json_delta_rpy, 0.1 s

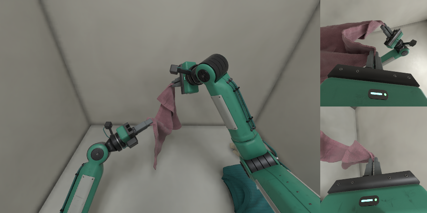R 686 -63 1361, 70 43 -57, 59 10 80, 4. L 553 44 1257, 51 -83 23, -42 0 91, 3. Base. Head 0 35. Camera 143 1 1628, 81 0 -58, 0 -100 0

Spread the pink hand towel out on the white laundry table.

{"right": {"position": {"x": 1.6, "y": -0.3, "z": -4.8}, "rotation": {"roll": 0.4, "pitch": 1.1, "yaw": 0.0}, "grip": 0.00}, "left": {"position": {"x": -2.7, "y": 2.8, "z": 8.8}, "rotation": {"roll": 0.1, "pitch": 3.8, "yaw": 0.0}, "grip": 0.00}}
